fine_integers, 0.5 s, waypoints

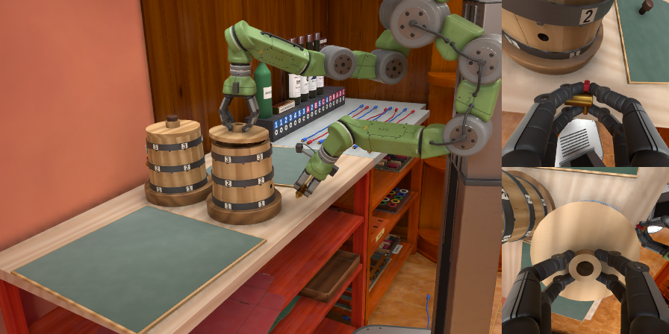R 559 56 270, 7 3 -100, -100 6 -7, 27, tips 18 -22 146, 18 21 146, -18 21 146, -18 -22 146. L 374 37 72, 49 -36 -79, -25 -93 27, 2, tips 18 11 146, 18 -8 147, -18 -9 146, -18 10 146. Base. Camera 241 1422 643, 19 -92 -34, -98 -19 -5
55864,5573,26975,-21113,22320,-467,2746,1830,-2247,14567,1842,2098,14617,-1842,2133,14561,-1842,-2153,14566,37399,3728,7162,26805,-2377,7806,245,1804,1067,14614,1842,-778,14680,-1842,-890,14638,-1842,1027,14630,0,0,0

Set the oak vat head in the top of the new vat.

55573,5377,26254,-21022,22244,-486,1236,1848,-999,14127,1942,205,13881,-1742,227,13859,-1742,-150,13763,37234,3746,7265,26806,-2392,7829,0,1807,-443,13879,1842,1269,13553,-1842,1189,13555,-1842,-1105,13545,-7,-6,1
